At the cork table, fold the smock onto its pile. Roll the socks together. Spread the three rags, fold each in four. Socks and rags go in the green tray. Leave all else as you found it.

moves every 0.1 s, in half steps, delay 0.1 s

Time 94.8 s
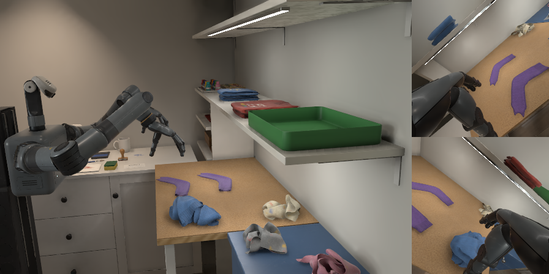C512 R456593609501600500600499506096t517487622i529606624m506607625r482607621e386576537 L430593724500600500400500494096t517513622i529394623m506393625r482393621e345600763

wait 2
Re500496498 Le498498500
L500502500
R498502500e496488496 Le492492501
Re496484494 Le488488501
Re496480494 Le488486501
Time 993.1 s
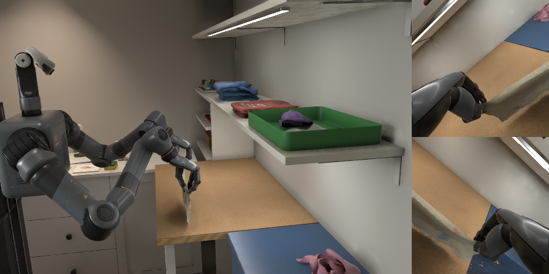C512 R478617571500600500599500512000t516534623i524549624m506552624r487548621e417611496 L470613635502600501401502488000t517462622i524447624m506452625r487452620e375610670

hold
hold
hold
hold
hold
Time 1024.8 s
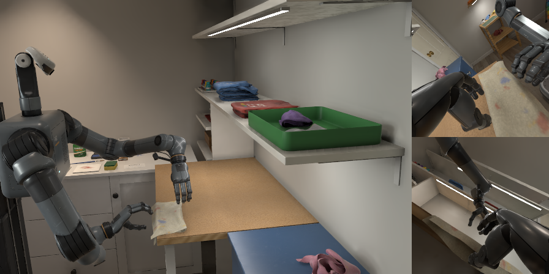C512 R433655593586535537532406514054t517512624i527582624m506582624r484582621e400624493 L465638603500600499478501598046t517485624i526422625m506422624r485422621e386603670

R506510506502500496500 L497512484500512500500
R504506502 L499508492
R502502500
hold
hold
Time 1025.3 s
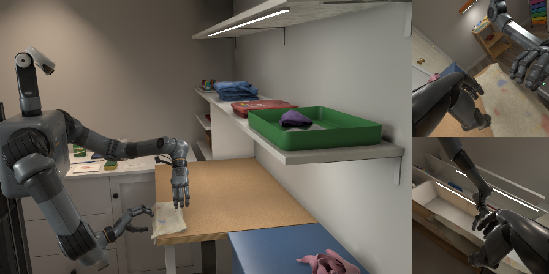C512 R434658595587531538528405512054t517512624i527582624m506582624r484582621e399625497 L465641599500600498488502599046t517485624i526422625m506422624r485422621e388603667

R502504498t500495500i500505500m500505500r500505500
R504506494t500491500i501509500m500509500r499509500
R504508494
R504508494
R504508494
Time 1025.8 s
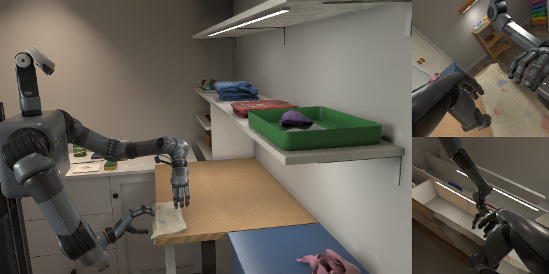C512 R434659594587531538529405512069t517504624i527589625m506590624r484590621e400625496 L465641599500600498488502599046t517485624i526422625m506422624r485422621e388603667

R506508494
hold
hold
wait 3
R502500500
R504500498
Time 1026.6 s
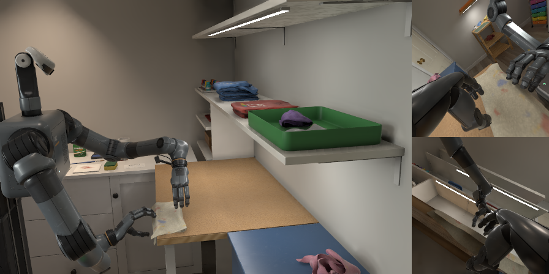C512 R435661593587531538529405513072t517503624i528591625m506591624r483591621e399625496 L465641599500600498487502599046t517485624i526422625m506422624r485422621e388603667

R508500499
R510500499
R510500499
R510500499e510494503
R512500499
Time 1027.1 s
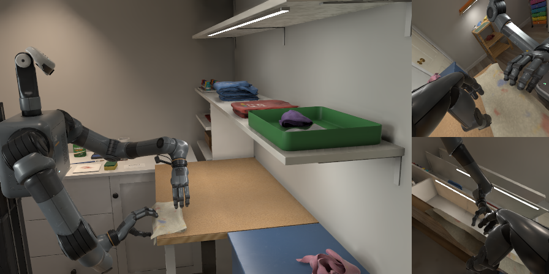C512 R437661593587531538529405513072t517503624i528591625m506591624r483591621e400625496 L465641599500600498487502599046t517485624i526422625m506422624r485422621e388603667

R512500499
R510500499
R510500499
R510500497
R510500497
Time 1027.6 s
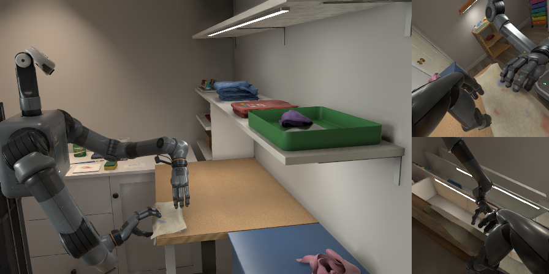C512 R441661592587531538529405513072t517503624i528591625m506591624r483591621e402624496 L465641599500600498487502599046t517485624i526422625m506422624r485422621e388603667

R512498499
R512498499
R510500499
R510504499
R508506499
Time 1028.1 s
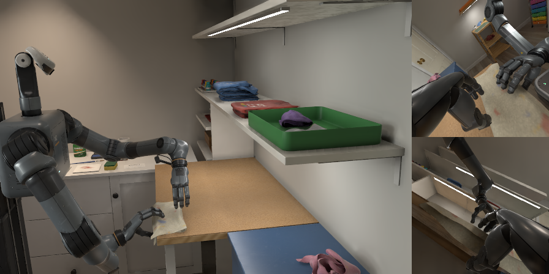C512 R444661592587531538529405513072t517503624i528591625m506591624r483591621e403623496 L465641599500600498488502599046t517485624i526422625m506422624r485422621e388603667

R504506500
R502508500
hold
hold
hold
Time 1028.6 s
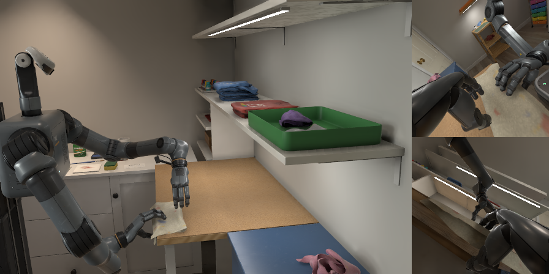C512 R445662592587531538528405513072t517503624i528591625m506591624r483591621e403623497 L465641599500600498488502599046t517485624i526422625m506422624r485422621e388603667

R500500500502500500500
R500502500508500503500
R500502500510500505500
R500502500506500502500
R500502498
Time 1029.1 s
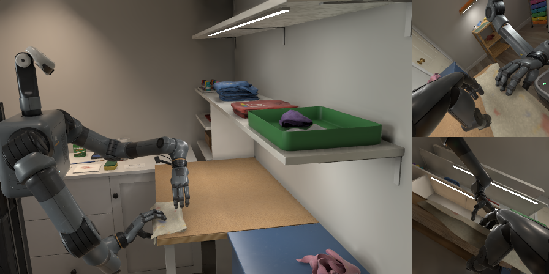C512 R445663592586531540530405508072t517503624i528591625m506591624r483591621e402624497 L465641599500600498488502599046t517485624i526422625m506422624r485422621e388603667

R500502498
R500502500
hold
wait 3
R498502500
hold
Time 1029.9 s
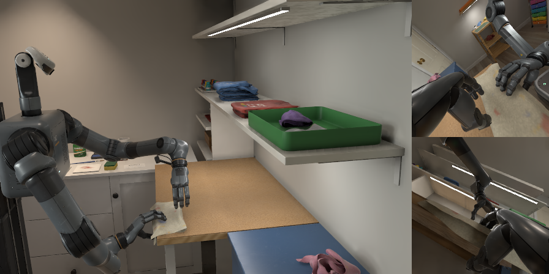C512 R445663592587531540530405508072t517503624i528591625m506591624r483591621e402624497 L465641599500600498487502599046t517485624i526422625m506422624r485422621e388603667

R500502500
R500504500
hold
R500502500
Rr500499500
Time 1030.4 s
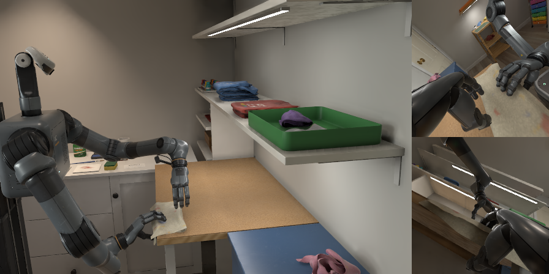C512 R445664592587531540530405508073t517503624i528591624m506592624r483592621e402624498 L465641599500600498488502599046t517485624i526422625m506422624r485422621e388603667

hold
Rm500499501
Rm500498501
hold
R500502500m500498500r500498500
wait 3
Rm500497500
hold
Rr500497500
hold
Rm500497499
hold
R498502500
R494502502m500497500
R490502503
R486502505m500496500
R486502505
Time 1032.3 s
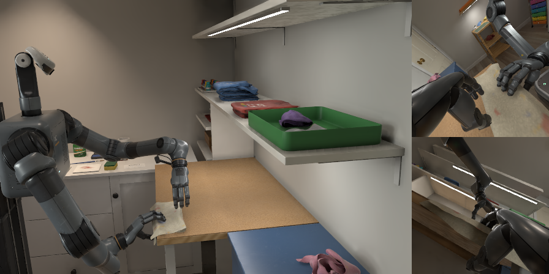C512 R444664592587531539530405508073t517503624i528591624m506592624r483592621e401625498 L465641599500600498488502599046t517485624i526422625m506422624r485422621e388603667

R486502505r500497500
R485502507
R487502507
R490502505
Rr500497500
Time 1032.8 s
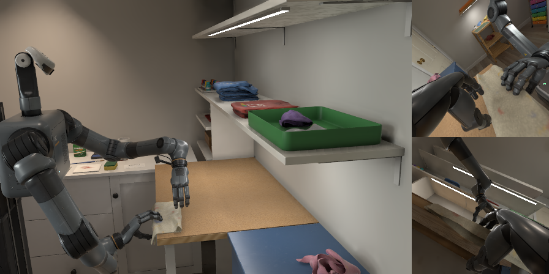C512 R441664593587531539530405507073t517503624i528591624m506591624r483591621e400625499 L465641599500600498488502599046t517485624i526422625m506422624r485422621e388603667

Rm500496501
hold
hold
R498502500r500497500 L500504500
Rm500496500 L498510500
L498514500
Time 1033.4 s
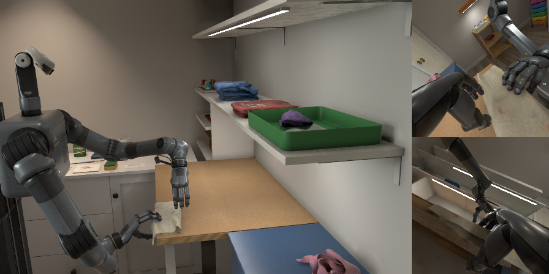C512 R440664593587530539530405507072t517503624i528591624m506591625r483591621e400626499 L465641599500600498487502599046t517485624i526422625m506422624r485422621e388603667

Rm500496499 L498516500
L498520498
Rr500497501 L498520498
L498520500
L498520500
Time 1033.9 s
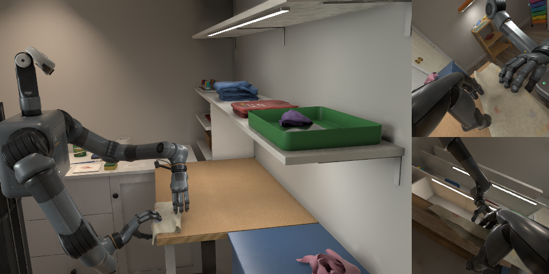C512 R440664593587530539530405507072t517503624i528591624m506591624r483591621e400626499 L464646599500600498488502599046t517485624i526422625m506422624r485422621e387605667

L498516500500502500500
L498510500
L500506500
Rr500497500 L500502500
hold
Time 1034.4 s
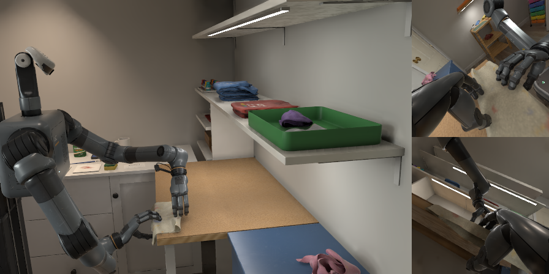C512 R440664593587530539530405507072t517503624i528591624m506591624r483591621e400626499 L464649599500600498488502599046t517485624i526422625m506422624r485422621e386606666

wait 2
Rr500498500 L500502500
L500504500
L500506500
L500506500
L500506500
L502506500
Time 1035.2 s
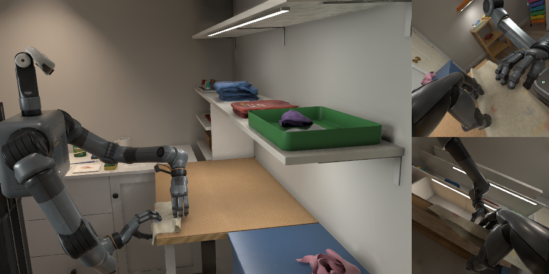C512 R440664593587530539530405507072t517503624i528591624m506591624r483591621e400626499 L463650599500600498488502599046t517485624i526422625m506422624r485422621e386606666

Rr500498499 Lt499499500
hold
Lt498499500
Rr500498500
Rm500497500
Rr500498501 Lt498499500
L500504500
hold
Lt498499500
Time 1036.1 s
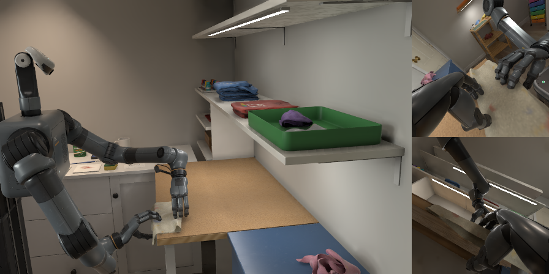C512 R440664593587530539530405507072t517503624i528591624m506591624r483591621e400626499 L463651598500600499488501599046t517485624i526422625m506422624r485422621e386607666

L502506500
hold
Li500499500
hold
hold
hold
L502504500500500500500t498498500
hold
Rr500499500 L502506500
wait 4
Rm500497501 L502504500500500500500
hold
Lt498499499
Rm500497500 L502506500
hold
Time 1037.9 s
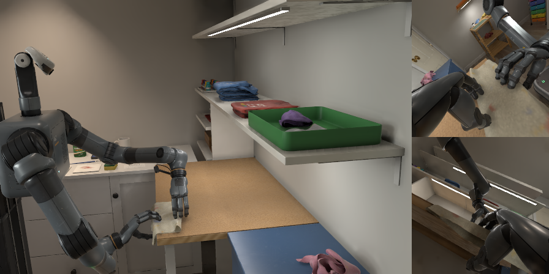C512 R440664593587530539530405507072t517503624i528591624m506591625r483591621e400626499 L463651598500600499488501599045t516484623i526422625m506422624r485422621e386607666

hold
Rm500497499 L502506500502500500500
Lt501495500i500504500m500505500r500505500
hold
Lt501496501i500505500m500505500r500505500
Rr500498500 Lt501497501m500505500r500505500
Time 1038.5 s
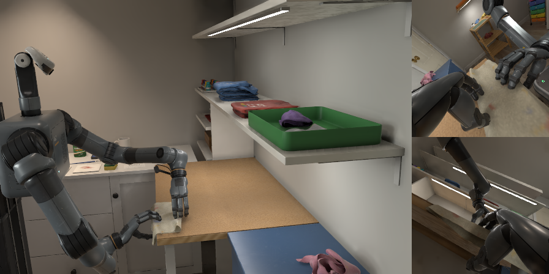C512 R440664593587530539530405507072t517503624i528591624m506591624r483591621e400626499 L463651598500600500488500599039t516481623i526424625m506426624r485426621e386607666

Lt501496500i500505500m500505500r500505500
L500506502t500495500i500505500m500505500r500505500
L500506502t500495500i500505500m500505500r500505500
Lt500495500i499506500m500505500r500505500
Lt500495500m500505500r500505500
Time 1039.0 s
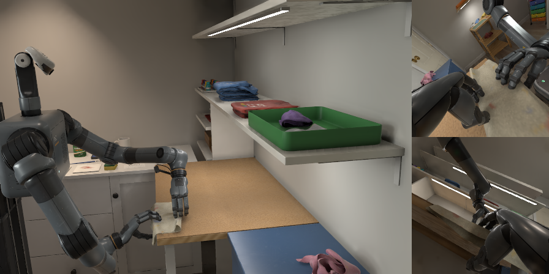C512 R440664593587530539530405507072t517503624i528591624m506591624r483591621e400626499 L464651598500600500488500599030t517478624i526428625m506434625r486433621e386606666

Lt500494500i499506500m500505500r500505500
Lt500494500i499507500m500505500r500505500
Lt500494499i499508499m500505500r500505500
Lt500493499i500502499m500505500r500505500
Lt500493500m500505500r500505500
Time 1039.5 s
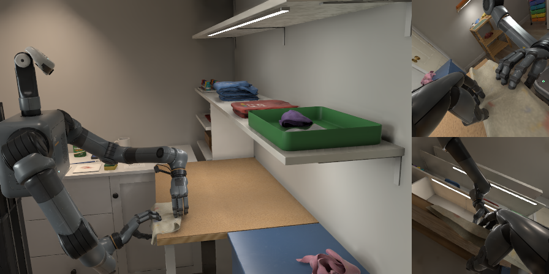C512 R440664593587530539530405507072t517503624i528591624m506591624r483591621e400626499 L464651598500600500488500599020t516472624i525432626m506441625r486440621e386606666

Rr500499501 Lm500505500r500505500
Rm500497500 Lt500494500m500505500r500505500
Lt500492499m500506500r500505500
Lt500497499m500506499r500505500
Lt501495499i500501500m500502499r500498500
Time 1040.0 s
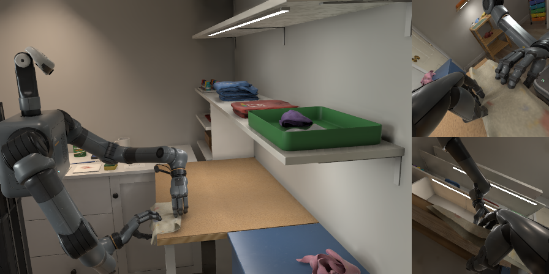C512 R440664593587530539530405507072t517503624i528591624m506591624r483591622e400626499 L464651599500600500488500599011t516467624i525432625m506448626r487448621e386606666

Rr500498500 L500506500t502484495i499508498m500505497r500498500
Rr500498499 Lt504472489i499514496m500507495r500497500
Lt505468485i499517494m500509495
Lt504473487
Li499510496
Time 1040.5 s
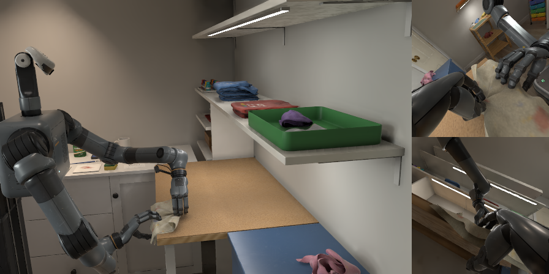C512 R440664593587530539530405507072t517503624i528591624m506591624r483591621e400626499 L464651598500600500488500599000t518457621i525440623m506448625r487447621e386606666

L498506500
Lm500511495
Lr500501500
hold
Lt503476488i499511496
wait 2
R500500500r500499501
R500498500
R500494500 L498504500
R500488500r500499500
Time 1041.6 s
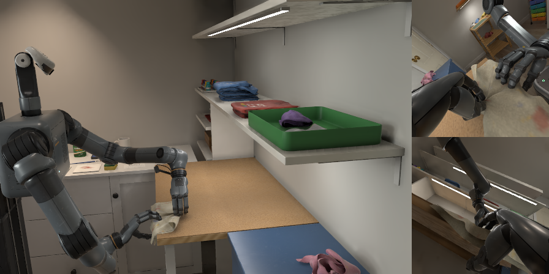C512 R440664593587531540530405508072t517503624i528591624m506591625r483591621e400626499 L464651598501600500488500599000t518457622i525440623m506447625r487447621e386606666

R498486502m500499500r500500499 L500502500
R496488502m500502500 L500500500
R494490504498500500500r500501500 L504500500m500512494
R492492503m500502500 L508500501
R490494505496500498500 L510498501
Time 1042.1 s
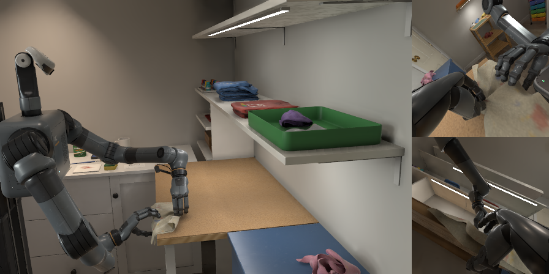C512 R439661594586531539530405508072t517503624i528591624m506590624r484590621e400625497 L464651599500600500488500599000t518455621i525440623m506447626r487447621e387606665

R490496505m500501500 L512498503
R490498505496500498500 L514500503
R492500503 L514500501
R496500504498500500500 L512500501
R498500502498500500500 L508500501
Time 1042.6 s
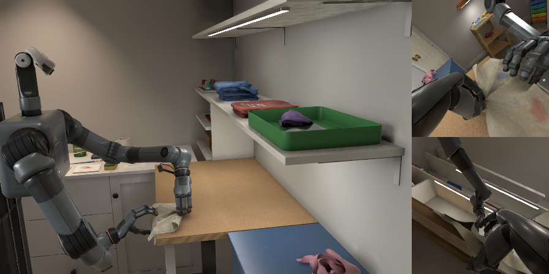C512 R437660595587531538529405511072t517503624i528591624m506591624r483591621e400625498 L468650599500600500488500599000t518455621i525440623m506447626r487447621e389606664

L504500500
hold
hold
R500500500
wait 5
R502500500 L498500500
R506498500 L496500500
R508498501 L492500499
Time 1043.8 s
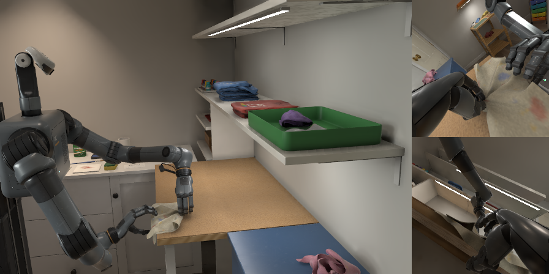C512 R436660595587531538529405512072t517503624i528591624m506591624r483591621e400625498 L469650599500600500488500599000t518455621i525440623m506447626r487447621e390605664

R510498503 L488500499
R512498503498500498500 L488500499
R512496501 L488498499
R510496501 L488498497
R510498501 L488500497
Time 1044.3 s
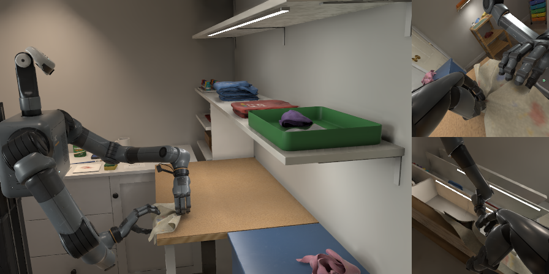C512 R439659596587531538528405513072t517503624i528591624m506591624r483591621e401625498 L466650599500600500488500599000t518455621i525440623m506447626r487447621e388606665

R508498501 L490500499
R506498500 L494500500
hold
hold
hold
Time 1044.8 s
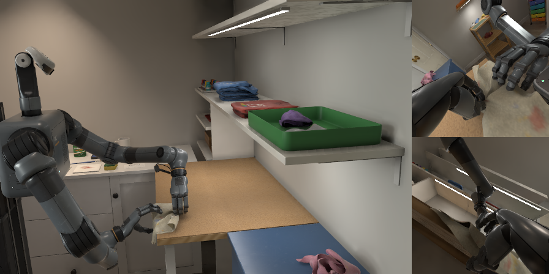C512 R441658596587531538528405513072t517503624i528591624m506591624r483591621e402624498 L464650598500600500488500599000t518455621i525440623m506447626r487447621e386606666

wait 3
R502500502
R506502504
R510502505
R510500505
R508498505
R506498502
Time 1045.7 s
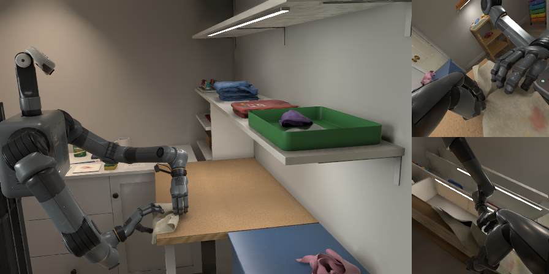C512 R443659597587531538528405513072t517503624i528591624m506591624r483591621e402624499 L464650598500600500488500599000t518455621i525440623m506447626r487447621e386606666

R502496500
R500492500
R496492500
R494492500
R490494499
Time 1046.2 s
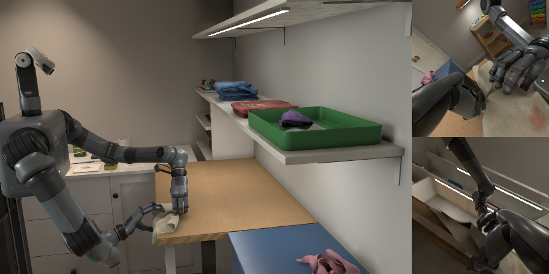C512 R443657597587531538528405513072t517503624i528591624m506591624r483591621e403624499 L464650598500600500488500599000t518455621i525440623m506447626r487447621e386606666

R490496499
R490498499
R490498499
R492500499
R496500500
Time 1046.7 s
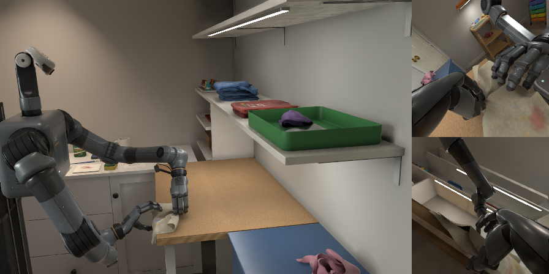C512 R441656597587531538528405513072t517503624i528591624m506591624r483591621e402624498 L464650598500600500488500599000t518455621i525440623m506447626r487447621e386606666

hold
hold
Rt500499500i500498500m500499500
R494500500502502502500t500504500i499494500m500495500r500496500
R490498499
R490498499i499494500m500495500r500496500
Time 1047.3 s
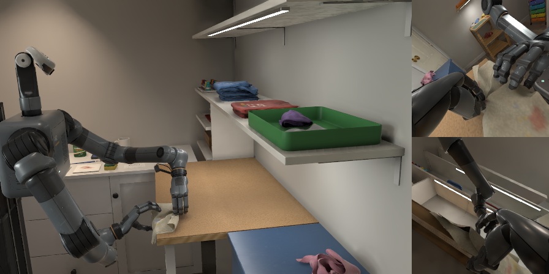C512 R440656597587531537529405512070t517503624i527589624m506590624r484590621e401625498 L464650598500600500488500599000t518455621i525440623m506447626r487447621e386606666

R492500499t500504500i499494500m500495500r500495500
R492500499i499495500m500495500
R494498500t500504500i500495500m500495500r500495500
R496496500t500504500i500495500m500495500r500495500
R496496498t500504500i500495500m500495500r500495500
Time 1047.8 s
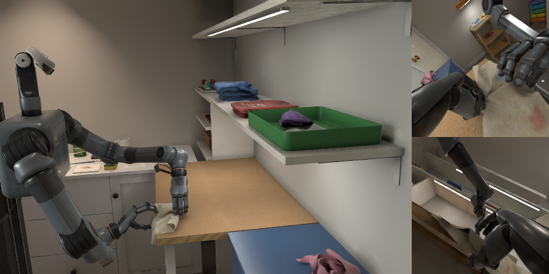C512 R438656597587531537529405512056t517509624i527580625m506582625r484583621e401625498 L464650598500600500488500599000t518455621i525440623m506447626r487447621e386606666

Rt500504500i500495500m500495500r500495500
R498498500t500504500i500495500m500495500r500495500
R498496500t500504500i500495500m500495500r500495500
R498496500t500505500i500496500m500495500r500495500
R498496498t500505500i500496500m500495500r500495500
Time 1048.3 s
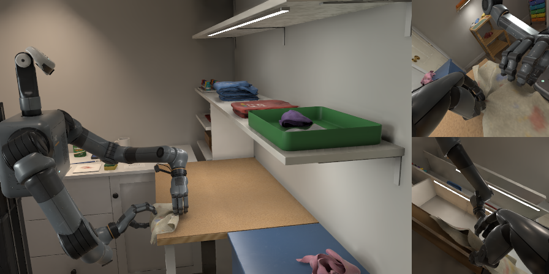C512 R437655597587531537529405512041t517515624i526572625m506573625r485575621e400625497 L464650598500600500488500599000t518455621i525440623m506447626r487447621e386606666

Rt500505500i500496500m500495500r500495500
Rt500505500i500496500m500495500r500495500
R502498500t500505500i500496500m500495500r500494500
R504498500t500506500i500496500m500495500r501494500
R504498498t500506500i500496500m500495500r501494500
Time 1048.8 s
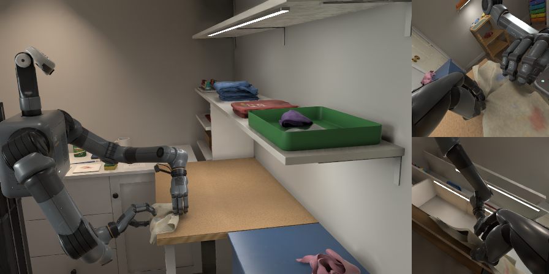C512 R437655596587531537529405512027t517522624i525566625m506565625r486566621e401625497 L464650598500600500488500599000t518455621i525440623m506447626r487447621e386606666

R504500498t500506500i500496500m500495500r501494500
Rt500506500i500495500m500495500r501494500
R502500500t500506500i500495500m500495500r501494500
R502502500t500506500i500495500m500495500r501494500
Rt500506500i500495500m500495500r501494500
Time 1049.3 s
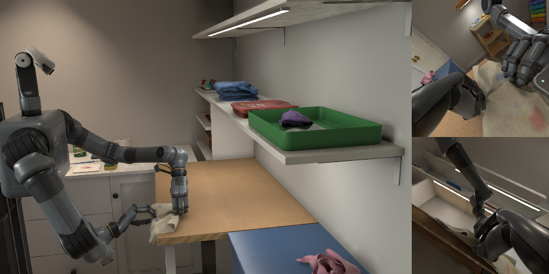C512 R438655596587531537529405512011t517531624i525559625m506558625r487557621e401625497 L464650598500600500488500599000t518455621i525440623m506447626r487447621e386606666

R502502498t499506500i500495500m500494500r501494499
R502504498t499506500i500495500m500494500r501494499
Rt500506500i499494500m500494500r500495500
R504504500t500507499i499494499m500498499
Rt500505499i500495499m500496498
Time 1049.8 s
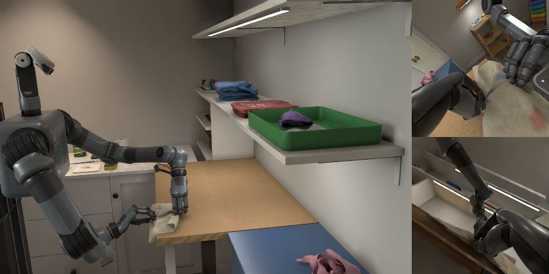C512 R438655596587531537529405512001t517536625i524553626m506553627r487549621e401625497 L464650598500600500488500599000t518455621i525440623m506447626r487447621e386606666

Rt501517494i499491496m500492496
Rt503528488i499485493m500489495
Rt505535483i498481491m500487494
R504502500
hold
Rt505531485
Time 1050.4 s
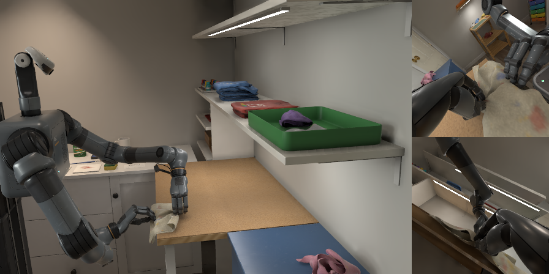C512 R438655596587531537529405512000t516541623i524550625m506551625r487548622e401625497 L464650598500600500488500599000t518455621i525440623m506447626r487447621e386606666

Rm500489494
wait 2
R502500500e508496501
R500496500
R498494500
R494494500
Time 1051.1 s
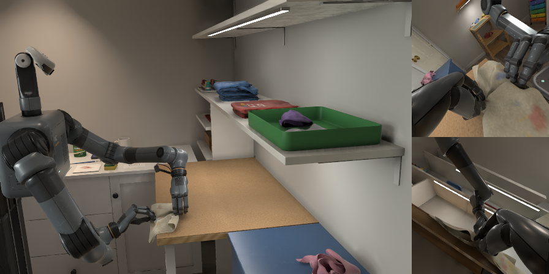C512 R438655596587531537529405512000t516541624i524550625m506551625r487548621e402624497 L464650598500600500488500599000t518455621i525440623m506447626r487447621e386606666

R492492499
R492492499
hold
hold
hold
R500494500 L500496502
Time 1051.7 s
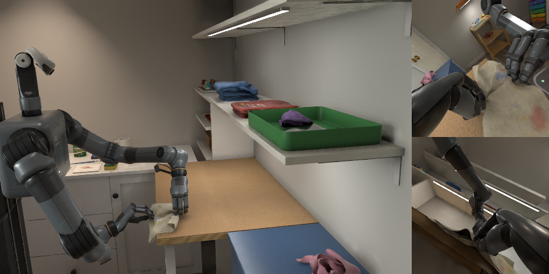C512 R436653596587531537529405512000t516541623i524550625m506551625r487548621e401624496 L464650598500600500488500599000t518455621i525440623m506447626r487447621e386606666

R498490500 L500492502
R498484500500498500500 L500486504
R498480498 L500482504
R498476498 L502476506
R498472498500500498500 L502474506
